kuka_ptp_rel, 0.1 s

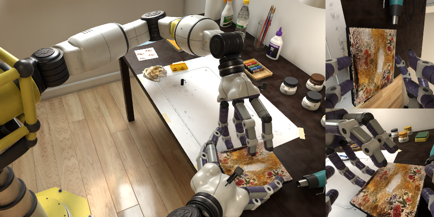R joints 80 -15 -64 46 113 -46 51, 792 491 852, -3 96 -29, 96 -5 -26, 198, tips 29 -112 235, 29 112 235, -29 111 235, -29 -111 234. L joints 94 81 -77 104 -76 60 -14, 774 568 851, 57 -41 -71, 58 -41 70, 123, tips 29 74 235, 29 -75 235, -29 -74 234, -29 74 235. Torso joints 350. Camera 920 -57 1551, -46 57 -68, 78 62 -1

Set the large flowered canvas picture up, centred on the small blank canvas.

R: PTP_REL {A1 -0.19, A2 -0.03, A3 0.09, A4 -0.16, A5 -0.02, A6 -0.07, A7 -0.28}
R: GRIP(197.7)
R: SET_middle({middle_x 0.0, middle_y 0.6, middle_z -1.1})
L: PTP_REL {A1 -0.31, A2 0.05, A3 -0.09, A4 0.15, A5 -0.12, A6 -0.38, A7 0.00}
L: GRIP(121.2)
